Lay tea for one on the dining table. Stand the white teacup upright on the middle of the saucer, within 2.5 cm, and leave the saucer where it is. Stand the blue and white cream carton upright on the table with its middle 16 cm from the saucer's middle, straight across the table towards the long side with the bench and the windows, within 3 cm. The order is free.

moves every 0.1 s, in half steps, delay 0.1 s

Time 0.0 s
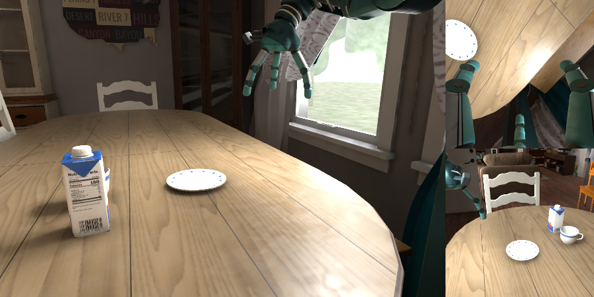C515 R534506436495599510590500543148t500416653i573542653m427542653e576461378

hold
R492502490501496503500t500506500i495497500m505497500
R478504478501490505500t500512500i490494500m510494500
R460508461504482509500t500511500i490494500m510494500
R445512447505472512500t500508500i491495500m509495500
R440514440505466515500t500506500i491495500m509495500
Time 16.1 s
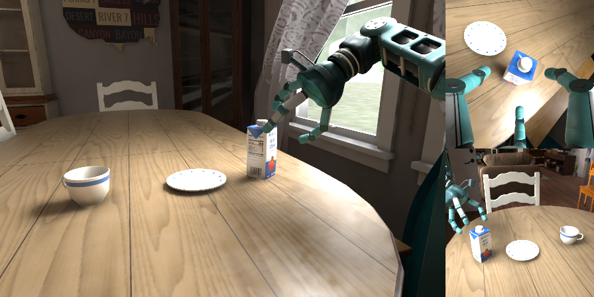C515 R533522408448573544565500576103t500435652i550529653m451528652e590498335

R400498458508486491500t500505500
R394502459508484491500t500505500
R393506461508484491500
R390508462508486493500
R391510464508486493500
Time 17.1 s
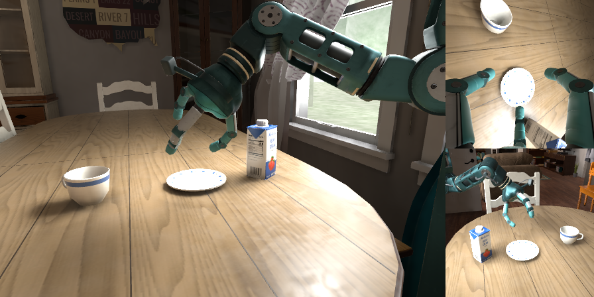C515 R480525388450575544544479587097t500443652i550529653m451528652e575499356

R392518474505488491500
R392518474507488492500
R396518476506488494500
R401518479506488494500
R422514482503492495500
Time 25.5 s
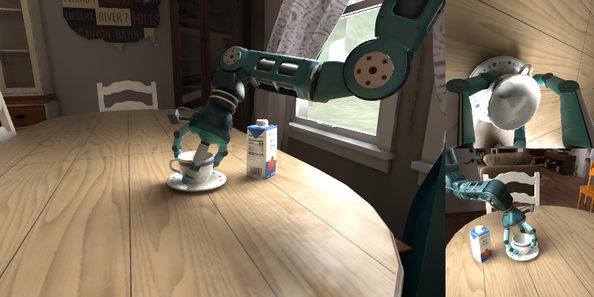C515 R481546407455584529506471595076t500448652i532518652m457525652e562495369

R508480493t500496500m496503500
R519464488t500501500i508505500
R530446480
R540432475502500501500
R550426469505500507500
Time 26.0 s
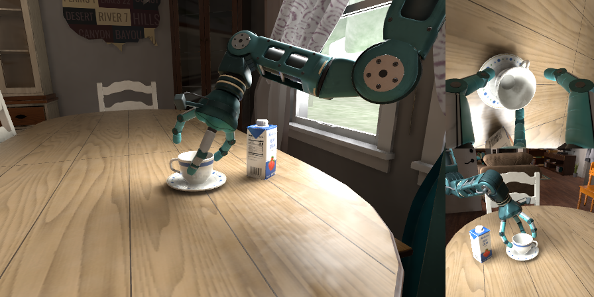C515 R486537404454584529506471595097t500443652i549528652m451529652e565497367

R559430463508500514500
R563436460512500519500
R560446461514500520500
R546462469512500516500
R527476481507500511500
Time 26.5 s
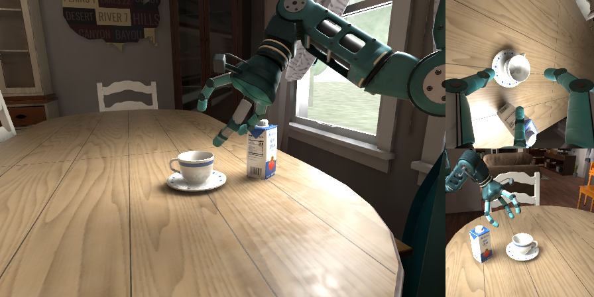C515 R499521396444575535510464593097t500443652i549528652m451529652e581500356

R511488493
hold
hold
hold
hold
hold
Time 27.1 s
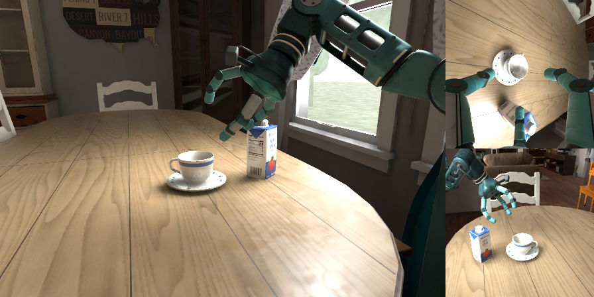C515 R503517394441571538512462592097t500443652i549528652m451529652e586500352

hold
hold
hold
hold
hold
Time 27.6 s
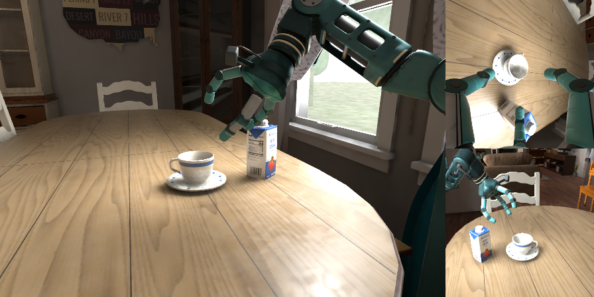C515 R503517394441571538512462592097t500443652i549528652m451529652e586500352

hold
hold
hold
hold
hold
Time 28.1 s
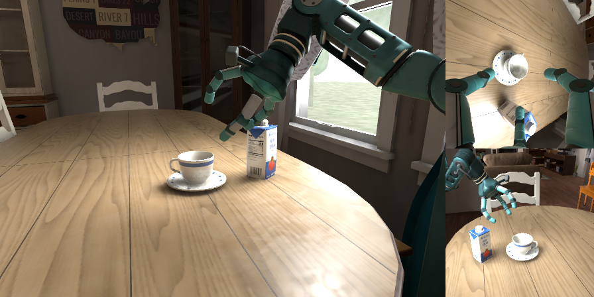C515 R503517394441571538512462592097t500443652i549528652m451529652e586500352

done
